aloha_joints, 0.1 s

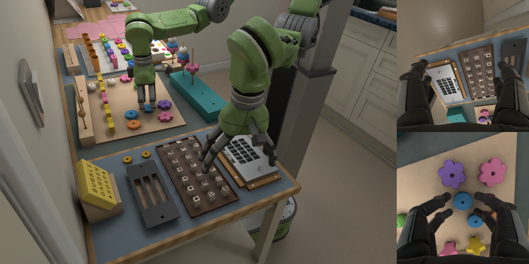R joints -24 -9 50 53 143 116 89, 463 -16 38, -1 3 -100, 22 97 2, 43, tips 19 -29 147, 18 29 146, -18 29 146, -18 -29 146. L joints 40 -32 75 68 124 143 -107, 347 425 148, 0 0 -100, 98 -18 0, 126, tips 18 74 147, 18 -74 147, -18 -74 147, -18 74 147. Torso joints 844. Base. Camera 581 799 576, -27 -72 -64, -94 34 2
[0.706, -0.563, 1.304, 1.183, 2.163, 2.492, -1.869, 1.00, 0.018, 0.074, 0.147, 0.018, -0.074, 0.147, -0.018, -0.074, 0.147, -0.018, 0.074, 0.147, -0.426, -0.151, 0.879, 0.921, 2.499, 2.017, 1.554, 0.34, 0.019, -0.029, 0.147, 0.018, 0.029, 0.146, -0.018, 0.029, 0.146, -0.018, -0.029, 0.146, 0.844, 0.000, 0.000, 0.000]

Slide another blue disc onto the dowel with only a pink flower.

[0.706, -0.563, 1.304, 1.184, 2.163, 2.492, -1.869, 1.00, 0.018, 0.074, 0.147, 0.018, -0.074, 0.147, -0.018, -0.074, 0.147, -0.018, 0.074, 0.147, -0.425, -0.146, 0.842, 0.926, 2.530, 1.962, 1.581, 0.34, 0.019, -0.029, 0.146, 0.018, 0.030, 0.146, -0.018, 0.030, 0.146, -0.018, -0.030, 0.146, 0.844, 0.000, 0.000, 0.000]
